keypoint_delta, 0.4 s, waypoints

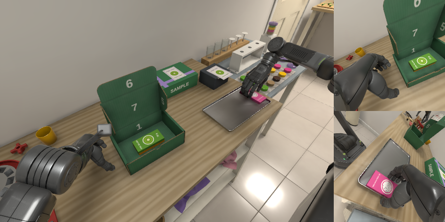R 408 559 682, 0 100 0, -80 0 -60, 62, tips 15 9 125, 21 86 125, 4 86 125, -13 86 122, -27 87 109. L -196 447 273, 29 94 19, 56 -1 -83, 69, tips 15 -5 124, 21 -89 125, 4 -89 125, -12 -89 121, -27 -87 110. Base. Camera 585, -3 70 71, 100 4 0

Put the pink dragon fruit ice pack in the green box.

R499498499497501497504500503t500500500i500500500m500499500r500501500l500501500 L500500498501500504500499503t501500500i500500500m500500500r500499500l499497499 B500500500
